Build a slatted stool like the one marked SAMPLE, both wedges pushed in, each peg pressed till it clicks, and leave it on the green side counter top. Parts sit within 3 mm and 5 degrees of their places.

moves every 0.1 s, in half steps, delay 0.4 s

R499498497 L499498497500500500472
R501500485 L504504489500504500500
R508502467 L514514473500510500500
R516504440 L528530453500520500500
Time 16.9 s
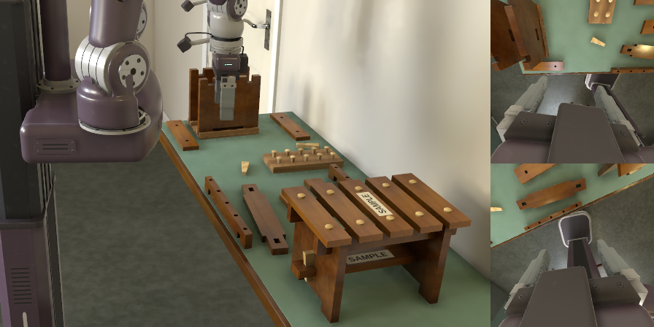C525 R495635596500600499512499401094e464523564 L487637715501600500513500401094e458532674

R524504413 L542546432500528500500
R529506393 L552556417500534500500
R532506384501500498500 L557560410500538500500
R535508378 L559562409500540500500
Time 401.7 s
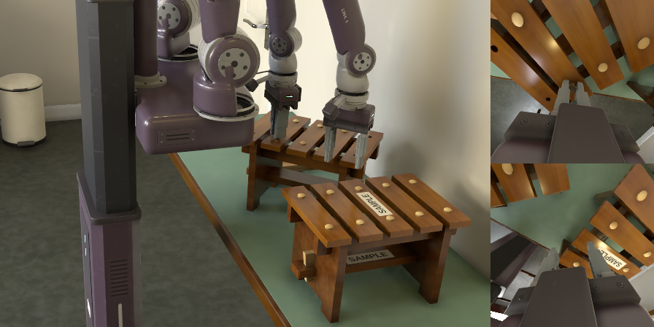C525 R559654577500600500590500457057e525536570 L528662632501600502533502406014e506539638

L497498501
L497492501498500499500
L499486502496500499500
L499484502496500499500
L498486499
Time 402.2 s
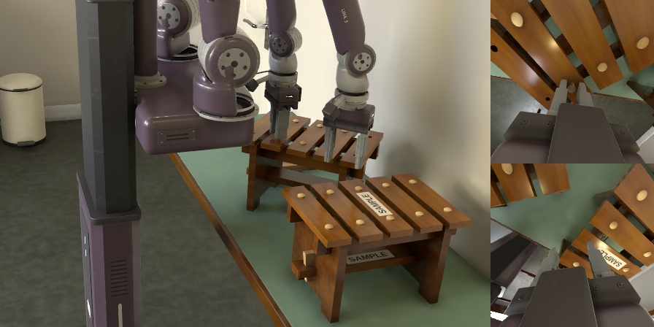C525 R559654577500600500590500457057e525536570 L528662632501600502533502406022e506539638

hold
hold
L497500501500500500478
hold
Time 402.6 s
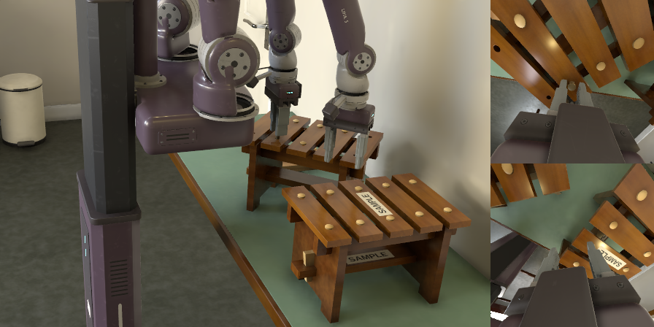C525 R559654577500600500590500457057e525536570 L528660632501600500533500406022e505537639

L497498501
hold
hold
L498504499
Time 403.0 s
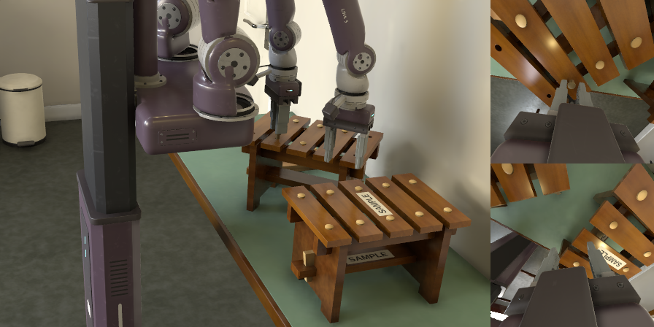C525 R559654577500600500590500457057e525536570 L528659632501600500533500406008e504537640

L498512499
L497516501
L497518501
L497522501
L497524501
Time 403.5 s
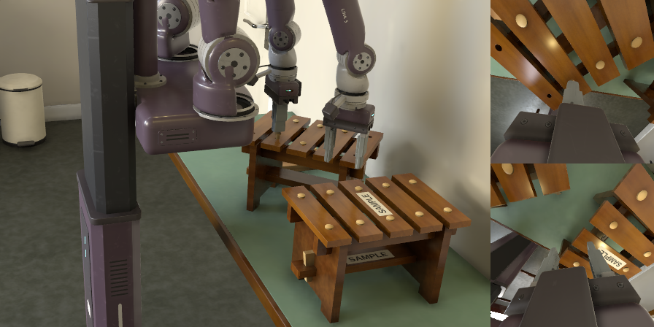C525 R559654577500600500590500457057e525536570 L528659632501600500533500406000e504537639

L497518501
L497512501
hold
hold
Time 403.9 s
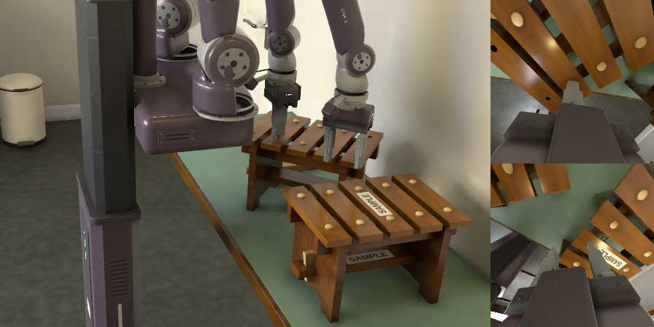C525 R559654577500600500590500457057e525536570 L528662632502600500533499406000e506539639

L499494504
L501478509
L509470527
L518476549499500502500
L529488577
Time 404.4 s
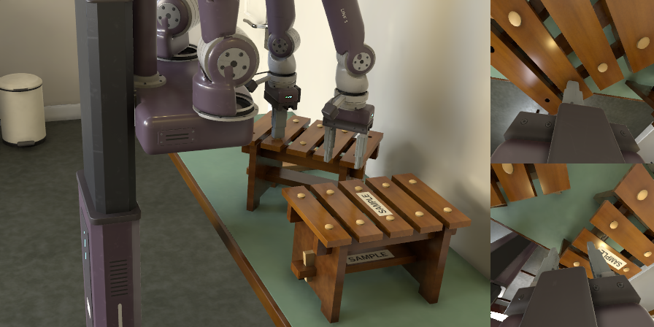C525 R559654577500600500590500457057e525536570 L528663632501600500533500406000e507539639

L540496598502500501530
L542498610
L544500612
L545500613
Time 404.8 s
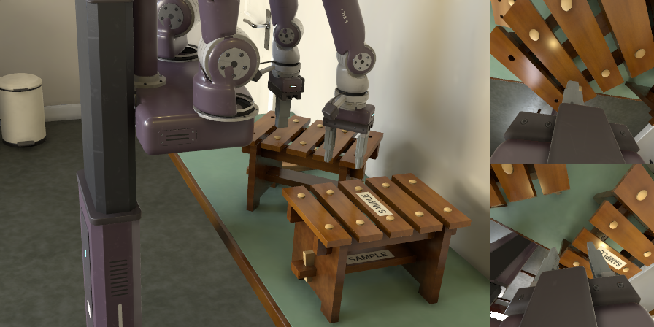C525 R559654577500600501590500457057e525536570 L531658640501600499533499406000e505536644

L544500612
L544508612503500499500
L542524610
L541546603
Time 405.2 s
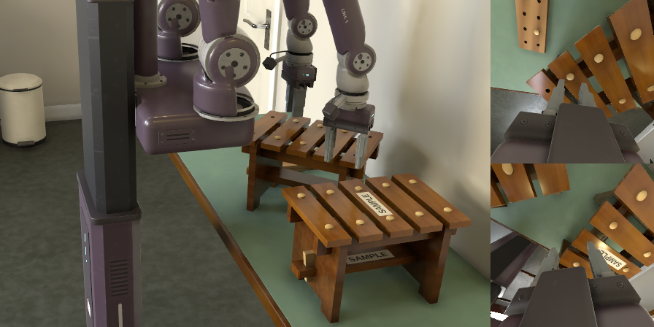C525 R559654577500600501590500457057e525536570 L541658663500600499533499406030e510538657

L536564592
L530582580
L525594569
L524598562
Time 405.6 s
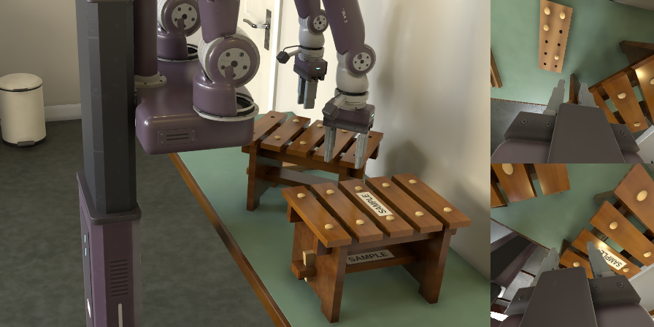C525 R559654577500600501590500457057e525536570 L551662686500600499533499406030e515544671

L523596558
L520584550
L514568542
L510548529
